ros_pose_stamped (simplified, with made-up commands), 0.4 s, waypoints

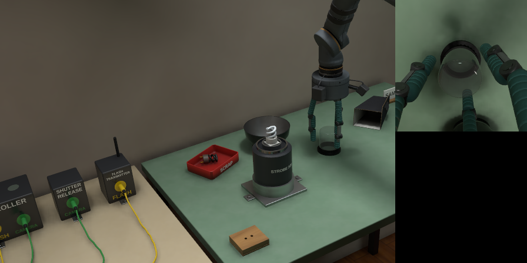R 606 53 844, 0 0 -100, -98 18 0, 74. Camera -377 885 1538, 82 -35 -45, -44 -89 -10
pose: {position: {x: 0.6060, y: 0.0531, z: 0.8441}, orientation: {x: -0.641, y: 0.767, z: 0.000, w: 0.001}}
gripper: {position: 0.0738}

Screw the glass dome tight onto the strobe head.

pose: {position: {x: 0.6060, y: 0.0532, z: 0.8442}, orientation: {x: -0.641, y: 0.768, z: 0.003, w: 0.003}}
gripper: {position: 0.0449}
